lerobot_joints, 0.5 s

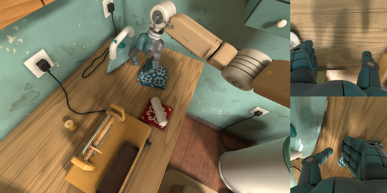R joints 40 44 56 -136 89 -27, 649 -531 44, 22 7 -97, -93 -28 -23, 36, tips 0 -33 180, 43 29 183, 14 29 183, -14 29 183, -43 29 183. L joints 51 16 65 18 -111 98, 660 242 78, 2 0 -100, 0 -100 0, 156, tips 0 97 180, 43 -93 183, 14 -93 183, -14 -93 183, -43 -93 183. Torso joints 498. Camera 443 -73 558, 17 -48 -86, -89 -44 7
{"right_j1.pos": 39.9, "right_j2.pos": 43.5, "right_j3.pos": 56.5, "right_j4.pos": -136.5, "right_j5.pos": 88.8, "right_j6.pos": -27.4, "right_grip.pos": 23, "right_thumb_x.pos": 0.0, "right_thumb_y.pos": -32.6, "right_thumb_z.pos": 180.2, "right_index_x.pos": 42.7, "right_index_y.pos": 29.1, "right_index_z.pos": 183.5, "right_middle_x.pos": 14.2, "right_middle_y.pos": 29.1, "right_middle_z.pos": 183.5, "right_ring_x.pos": -14.2, "right_ring_y.pos": 29.1, "right_ring_z.pos": 183.5, "right_little_x.pos": -42.7, "right_little_y.pos": 29.1, "right_little_z.pos": 183.5, "left_j1.pos": 50.6, "left_j2.pos": 15.9, "left_j3.pos": 64.6, "left_j4.pos": 18.2, "left_j5.pos": -110.5, "left_j6.pos": 98.3, "left_grip.pos": 100, "left_thumb_x.pos": 0.0, "left_thumb_y.pos": 96.6, "left_thumb_z.pos": 180.2, "left_index_x.pos": 42.7, "left_index_y.pos": -93.4, "left_index_z.pos": 183.4, "left_middle_x.pos": 14.2, "left_middle_y.pos": -93.4, "left_middle_z.pos": 183.4, "left_ring_x.pos": -14.2, "left_ring_y.pos": -93.4, "left_ring_z.pos": 183.4, "left_little_x.pos": -42.7, "left_little_y.pos": -93.4, "left_little_z.pos": 183.4, "t1.pos": 498.0}

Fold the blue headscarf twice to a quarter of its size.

{"right_j1.pos": 39.3, "right_j2.pos": 43.1, "right_j3.pos": 56.4, "right_j4.pos": -136.7, "right_j5.pos": 88.0, "right_j6.pos": -27.4, "right_grip.pos": 23, "right_thumb_x.pos": 0.0, "right_thumb_y.pos": -32.7, "right_thumb_z.pos": 180.1, "right_index_x.pos": 42.7, "right_index_y.pos": 29.2, "right_index_z.pos": 183.4, "right_middle_x.pos": 14.2, "right_middle_y.pos": 29.2, "right_middle_z.pos": 183.4, "right_ring_x.pos": -14.2, "right_ring_y.pos": 29.2, "right_ring_z.pos": 183.4, "right_little_x.pos": -42.7, "right_little_y.pos": 29.2, "right_little_z.pos": 183.4, "left_j1.pos": 50.6, "left_j2.pos": 15.9, "left_j3.pos": 64.5, "left_j4.pos": 18.2, "left_j5.pos": -110.5, "left_j6.pos": 98.3, "left_grip.pos": 100, "left_thumb_x.pos": 0.0, "left_thumb_y.pos": 96.6, "left_thumb_z.pos": 180.2, "left_index_x.pos": 42.7, "left_index_y.pos": -93.4, "left_index_z.pos": 183.4, "left_middle_x.pos": 14.2, "left_middle_y.pos": -93.4, "left_middle_z.pos": 183.4, "left_ring_x.pos": -14.2, "left_ring_y.pos": -93.4, "left_ring_z.pos": 183.4, "left_little_x.pos": -42.7, "left_little_y.pos": -93.4, "left_little_z.pos": 183.4, "t1.pos": 498.0}
